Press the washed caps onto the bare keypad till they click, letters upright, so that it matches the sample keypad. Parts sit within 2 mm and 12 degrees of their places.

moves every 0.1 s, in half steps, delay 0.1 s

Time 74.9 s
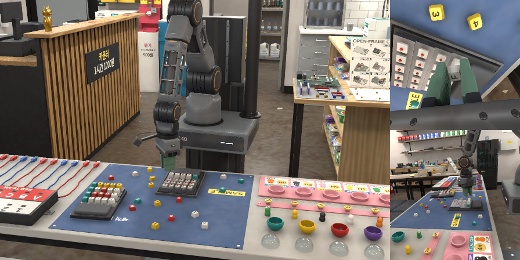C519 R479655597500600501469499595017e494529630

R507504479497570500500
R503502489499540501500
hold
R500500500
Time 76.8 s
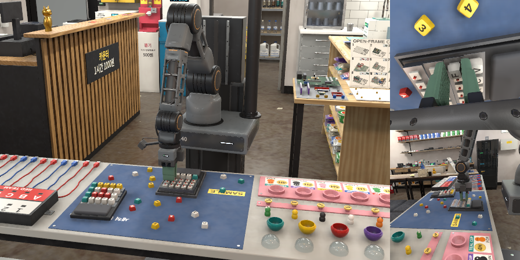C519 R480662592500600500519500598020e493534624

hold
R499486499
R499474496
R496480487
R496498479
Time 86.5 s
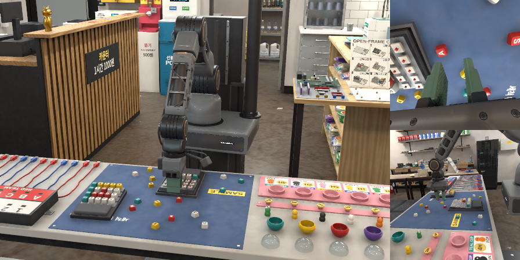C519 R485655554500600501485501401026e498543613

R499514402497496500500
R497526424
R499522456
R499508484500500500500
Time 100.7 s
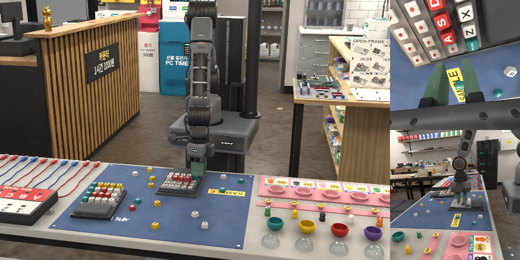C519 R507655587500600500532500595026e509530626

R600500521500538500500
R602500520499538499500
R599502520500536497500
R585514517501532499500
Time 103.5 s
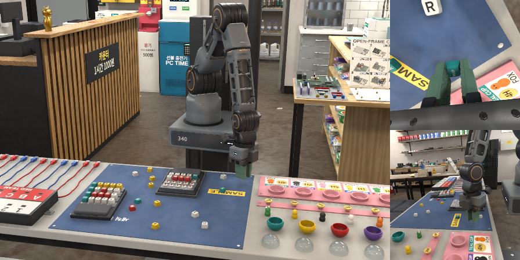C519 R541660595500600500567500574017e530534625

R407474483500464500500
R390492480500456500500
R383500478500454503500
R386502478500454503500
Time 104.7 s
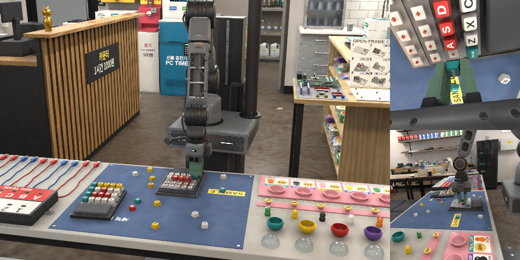C519 R503656588500600500519500598017e507530626

R499534499
R499532499
R500520500
R500508500
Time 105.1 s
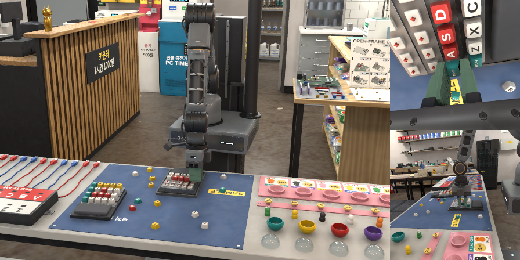C519 R502661588500600500519500598017e506533622

hold
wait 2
R500500500500500500510
R500500500500500500503
hold
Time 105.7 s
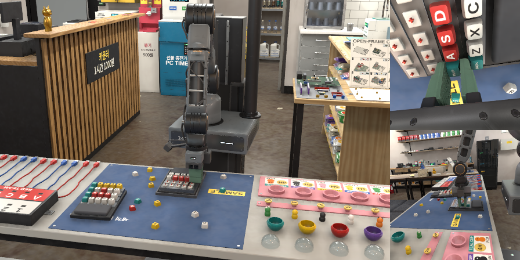C519 R502662588500600500519500598017e506534621

hold
hold
hold
hold
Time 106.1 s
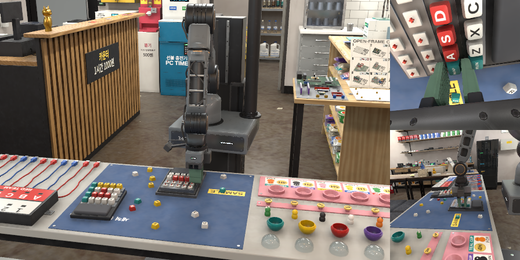C519 R502662588500600500519500598020e506534621

hold
R499486499
R499472496
R497478486
R496498479
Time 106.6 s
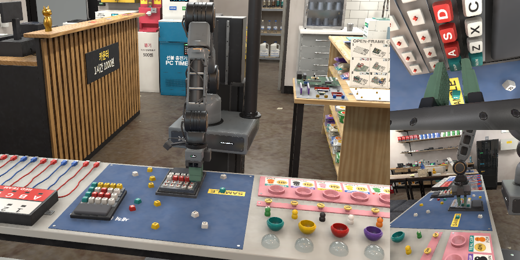C519 R502659587500600500519500598020e506532623

R497522483
R500536494
R500530500
hold
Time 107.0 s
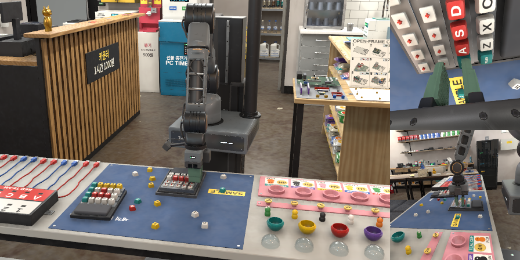C519 R502660584500600500519500598021e506534621

hold
R500496500
R494468497497496500505
R473466484497478500500
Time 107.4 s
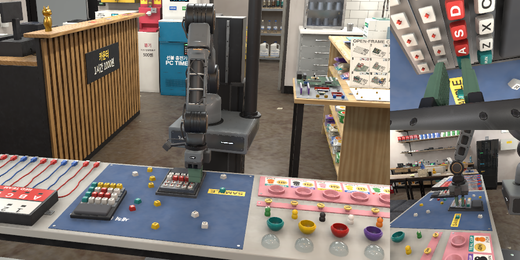C519 R502660584500600502519499598020e506534621

R448480470497458500500
R422498453500440500500
R408500447500428500500
R403500447500422500500
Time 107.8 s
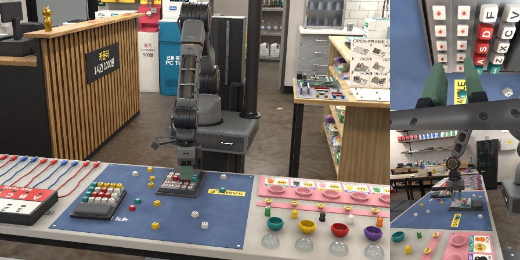C519 R492655579500600500493500600026e501533622

R403500445500422500500
R403500445499422501500
R405502445499424501500
R418514455499434501500
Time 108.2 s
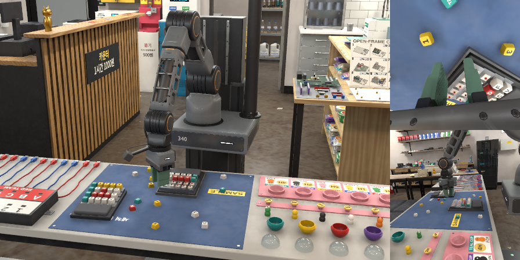C519 R472655567500600500441500581026e491540618

R436526464500450500500
R466520480500472500500
R489508491
R500500500500498503500
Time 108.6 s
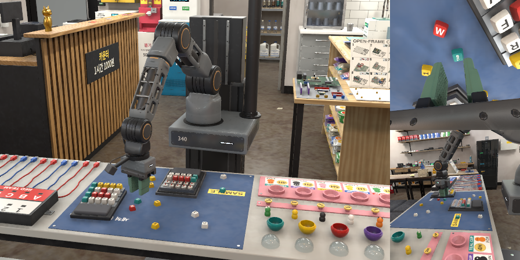C519 R458659560501600500416501555026e484549613

hold
hold
R496524501500498500500
R493548501
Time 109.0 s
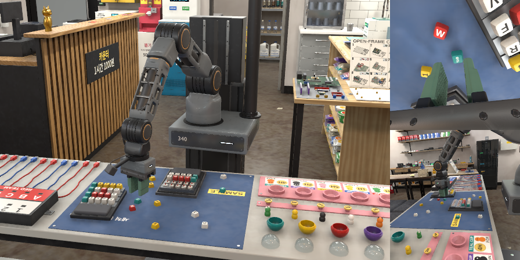C519 R458659560500600500416499554026e484549613

R493548501500498500500
R497528500
R501516501
R500512500500500500488
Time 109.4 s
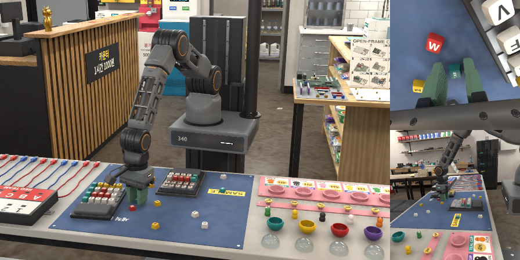C519 R457667560500600500415500552026e482554610

R500508500
R500506500
hold
hold
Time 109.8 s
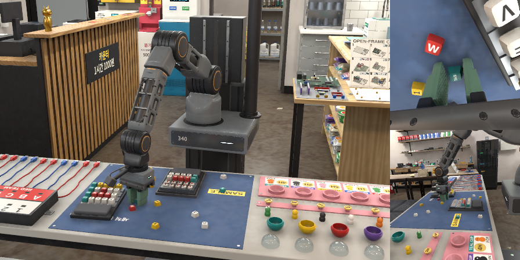C519 R457668560500600500415500552019e482554610

hold
R499500501
R499470501500500500496
R503438503500504500500
R527430513500522500500
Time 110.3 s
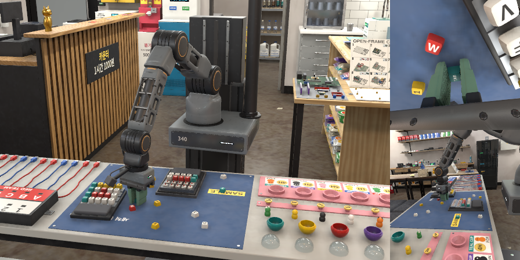C519 R457666560500600500415500552017e482553611

R554450526500542500500
R576474540500562500500
R588490545500572500500
R593500548500578500500
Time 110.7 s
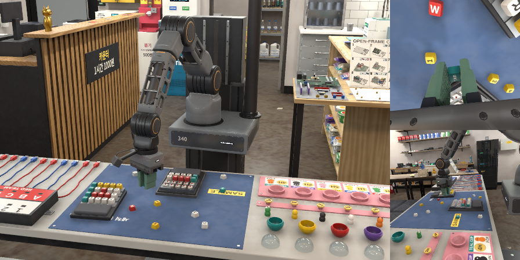C519 R466655565499600500432500573017e489542617

R595500547500578497500
R593500548500578497500
R590500545500578497500
R578500538500566500500
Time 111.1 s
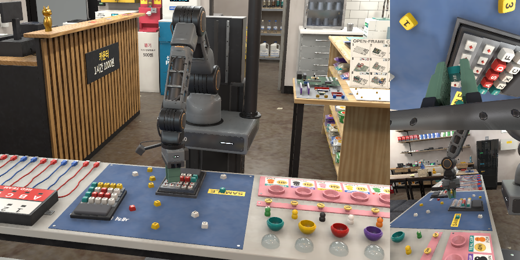C519 R486655575500600500481500598017e498535621

R559498531500552500500
R534498517501530499500
hold
R500500500
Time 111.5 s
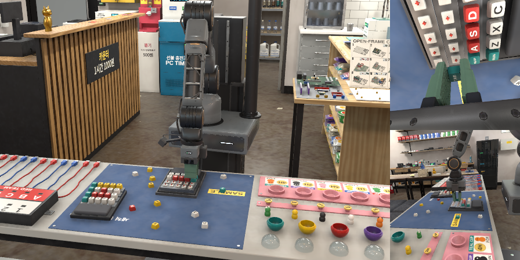C519 R499655581500600500519500598017e505532624

hold
R500502500
R499518499
R497534500
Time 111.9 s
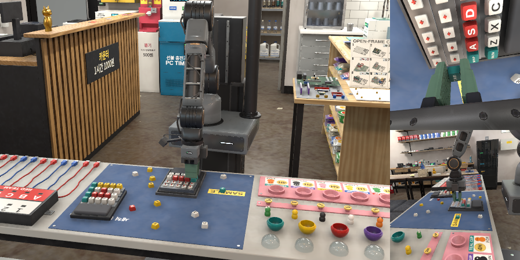C519 R499655581500600501519499598017e505532624

R497532500
R500520500
R500508500
hold
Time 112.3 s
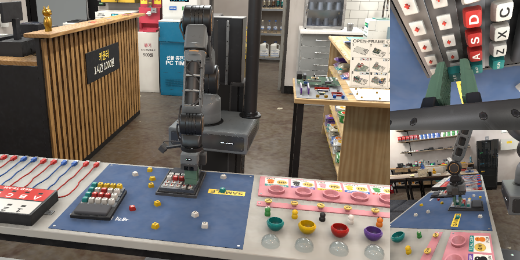C519 R499661581500600501519499598017e504535620

hold
R500500500
R500500500500500500510
R500500500499500501503
hold
R500500500500500500500
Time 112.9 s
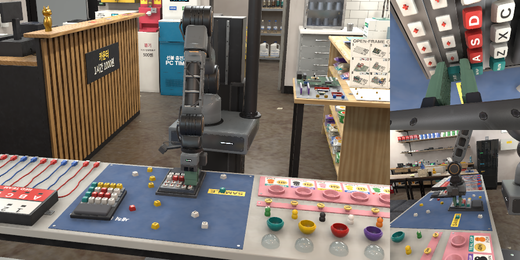C519 R499661581500600500519500598017e504536619

hold
hold
R500500500
hold
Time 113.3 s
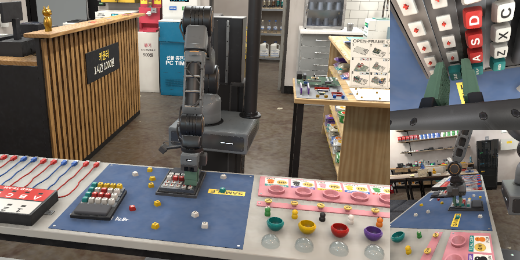C519 R499661581500600500519500598020e504536619

hold
R500486500
R499472496
R497478486
R496498476
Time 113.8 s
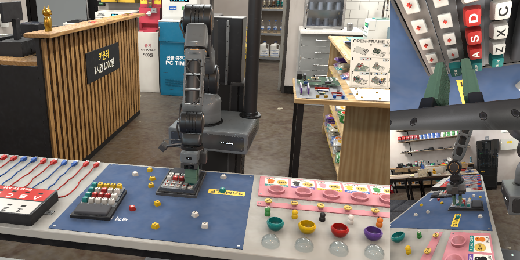C519 R499658581500600500519500598020e504534621

R497524483
R499536493
R500530500
hold
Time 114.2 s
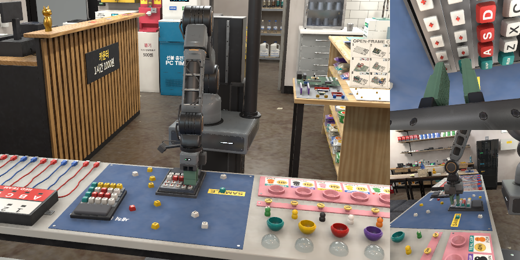C519 R498659578500600500519500598021e504536619

hold
R500496500
R496470504497502500505
R475466517497512500500
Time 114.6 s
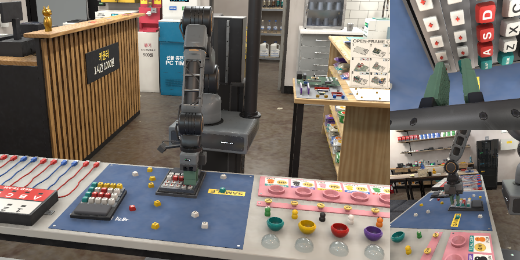C519 R498659578500600501519499598020e504536619

R449484537497522500500
R426502548500530500500
R415502556500536500500
R409500559499540501500
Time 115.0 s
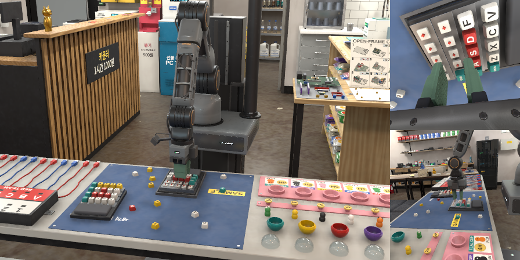C519 R489655584500600500532500595026e499532625

R408500561501540501500
R409500562501540501500
R409500562500540500500
R409500562500540500500
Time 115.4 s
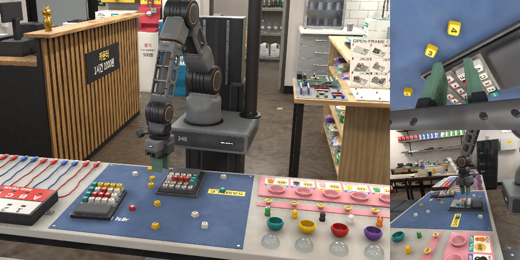C519 R470655597500600500558500582026e489530631

R409502559501538501500
R422514552501532501500
R439524541501524501500
R466520523501514501500
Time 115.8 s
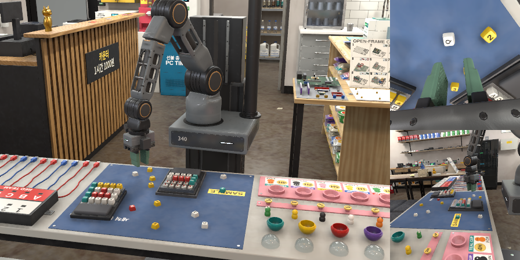C519 R453656609501600500577500563026e479531637

hold
hold
hold
R497526506
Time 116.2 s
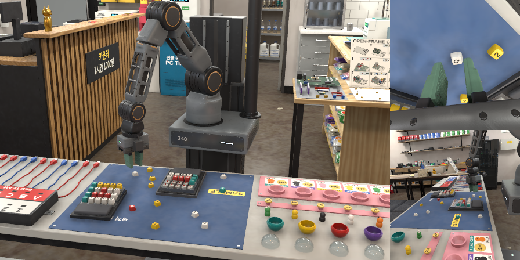C519 R448659612500600500581500559026e475533637

R496548513500498500500
R496546513
R499528504
R500516500
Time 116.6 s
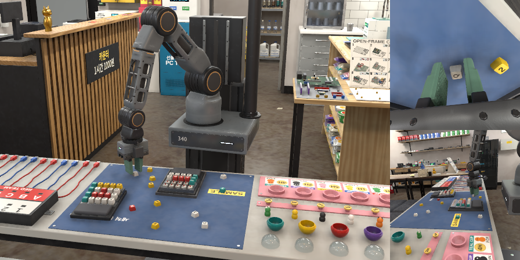C519 R448666614500600500581500559026e471537634

R499512499500500500488
R500506500
hold
hold
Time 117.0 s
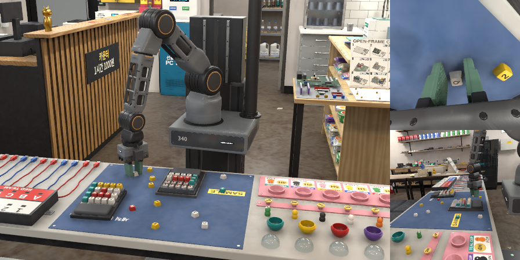C519 R448668614500600500581500559021e470539633

R500500500
R500470500
R504436496500498500496
R528430480499486501500
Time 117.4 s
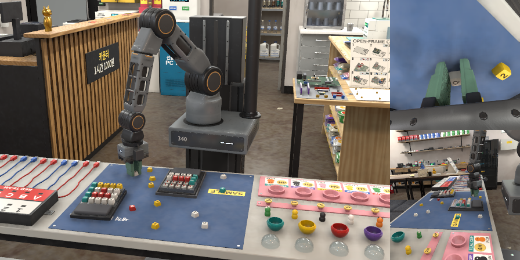C519 R448666614500600501581499559017e471537634

R555450462500472500500
R579476444500462500500
R594492435500456500500
R599500430500452500500
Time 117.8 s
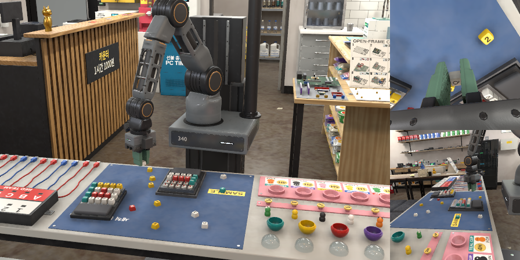C519 R457655607499600500570500572017e482530636

R599502430500452497500
R601502431500452497500
R598500434499454499500
R584500442499460499500
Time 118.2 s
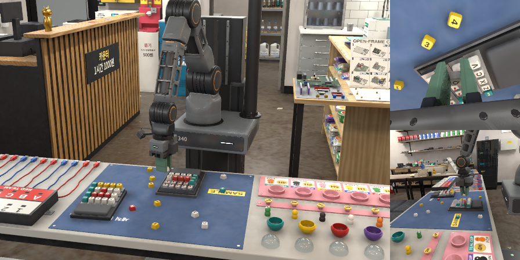C519 R478655592500600501541500591017e494530629

R565500455499468499500
R535500473500482500500
R514500489
hold
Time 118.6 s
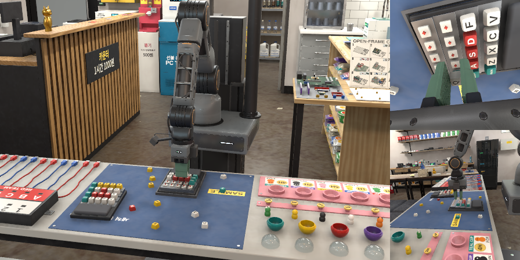C519 R492655583499600500520500598017e501532625

R500500500
R499502501
R499518501500498500500
R497532500
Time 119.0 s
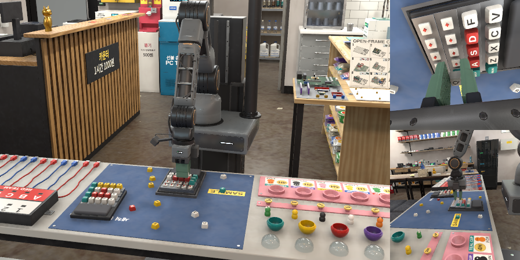C519 R492655583499600500520500598017e501532624

R499532499
R500520500
hold
R500504500
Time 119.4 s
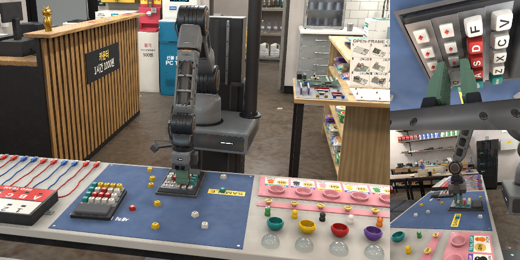C519 R492661583499600500519500598017e500535620

hold
R500500500
R500498500500500500510
R500500500500500500503
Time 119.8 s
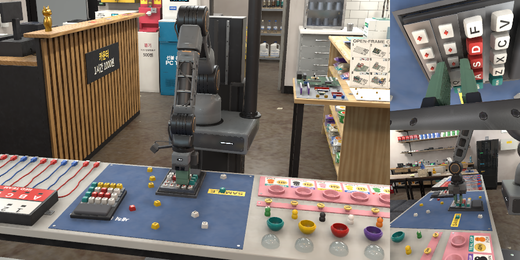C519 R492661583499600500519500598017e500536620

hold
R500500500
hold
hold
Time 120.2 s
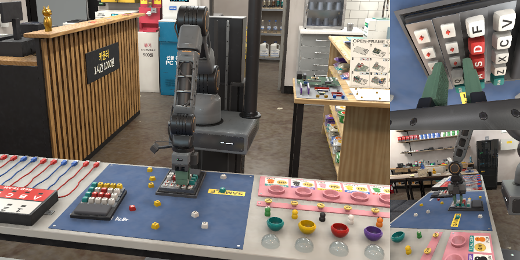C519 R491661582499600500519500598020e500536620

hold
hold
hold
R500486500
R499472496
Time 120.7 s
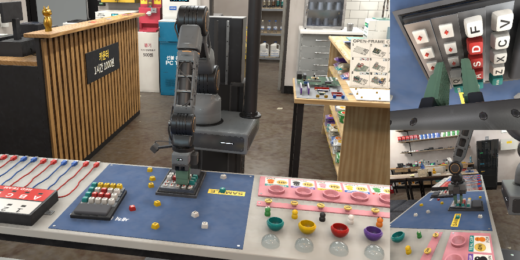C519 R492661583499600500519500598020e500536620

R497478486
R494498477
R497524483
R499536493
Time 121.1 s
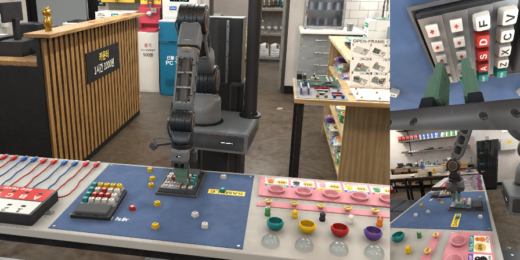C519 R491658580499600500519500598020e501534621

R500530500
hold
hold
R500496500
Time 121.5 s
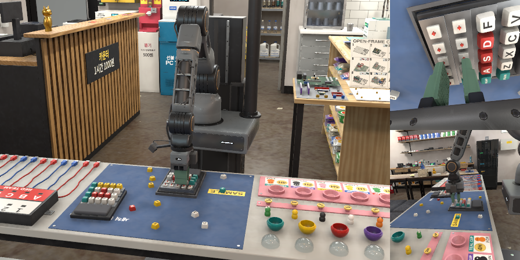C519 R491659579500600501519499598021e500536620

R496470496499504501505
R477468480497518500500
R453484462497534500500
R432502443500548500500
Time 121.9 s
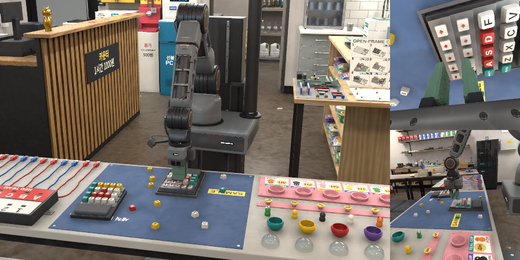C519 R488655577500600500527500596020e500534622

R421502435500558500500
R417500433499562501500
R417500433499562501500
R418500432500562500500
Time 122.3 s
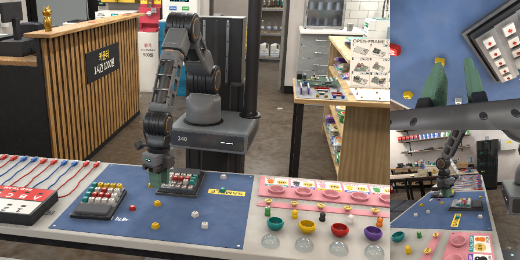C519 R471655564500600500563500577026e492541617

R420502433500560500500
R431514442499550501500
R448526456499538501500
R470522476499522501500
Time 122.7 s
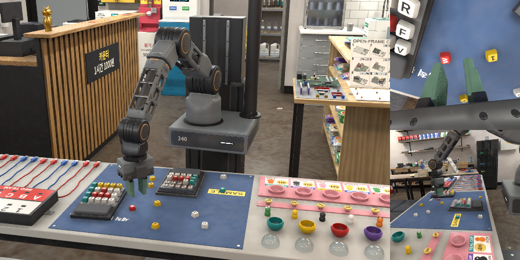C519 R456657551500600500588500547026e484552611

hold
hold
R500498500500500500500
hold
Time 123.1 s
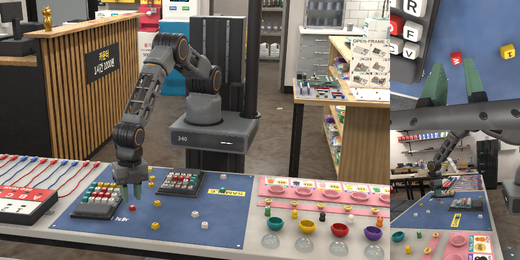C519 R453659549500600500591500541026e482556609

R500500500
R501506501
R499526507
R497546514
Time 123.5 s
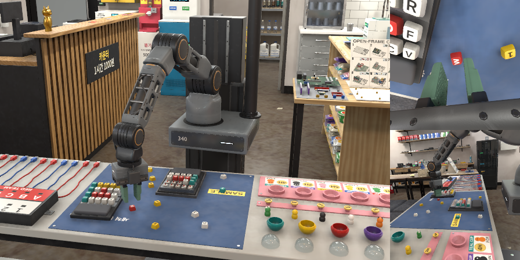C519 R453660549500600500591500541026e482556609

R499544513
R500528506
R500518500
R500512500500500500488
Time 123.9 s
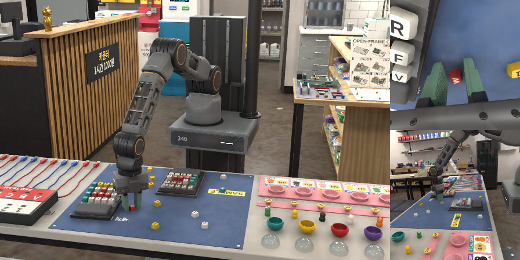C519 R453667551500600500591500541026e481560607

R500506500
hold
hold
hold
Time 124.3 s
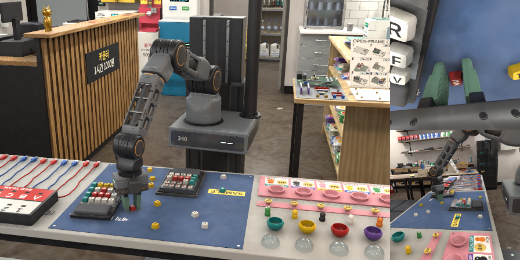C519 R453668551500600500591500541018e481561607

hold
R497500500
R497470500500498500496
R501438501500496500500
R523430520500482500500
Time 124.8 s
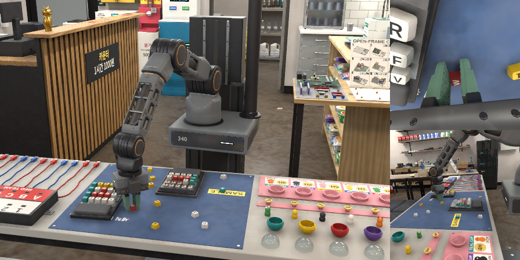C519 R453666551500600500591500541017e481559607

R544450541500466500500
R559474560500452500500
R569490569500444500500
R575500572500440500500
